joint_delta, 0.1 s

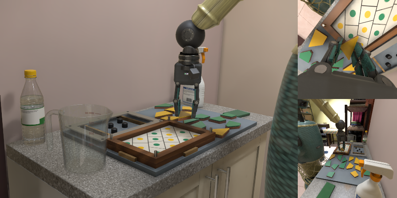R joints 165 -5 34 124 -7 -41 83, 504 52 95, 0 0 -100, 69 72 0, 37. Torso joints 477. Camera -199 655 339, 81 -54 -23, -54 -84 3

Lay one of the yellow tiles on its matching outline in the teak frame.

R518519536544486508470491
